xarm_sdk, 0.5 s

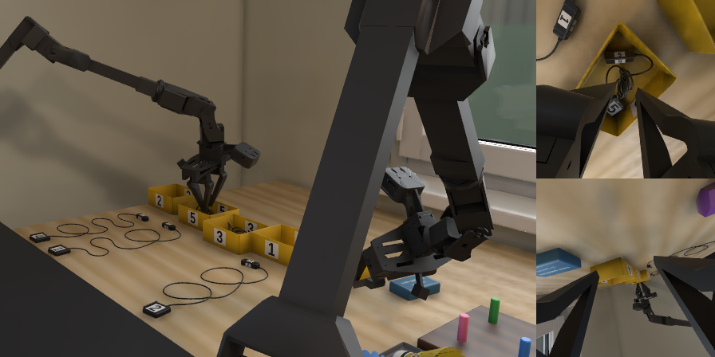R 487 -217 856, 9 76 -65, -99 15 3, 66. L 550 273 844, 10 8 -99, 90 41 13, 25. Camera -180 -715 1190, 66 72 -23, 74 -67 3
right.set_servo_cartesian([487.1, -216.5, 855.9, 177.4, 49.5, -100.5])
right.set_gripper_position(850)
left.set_servo_cartesian([550.1, 272.6, 844.0, 172.6, -1.8, 114.9])
left.set_gripper_position(317)

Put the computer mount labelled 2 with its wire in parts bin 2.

right.set_servo_cartesian([487.2, -216.4, 855.9, 177.3, 49.6, -100.6])
left.set_servo_cartesian([566.3, 245.7, 938.7, 179.3, -0.2, 114.6])
left.set_gripper_position(718)
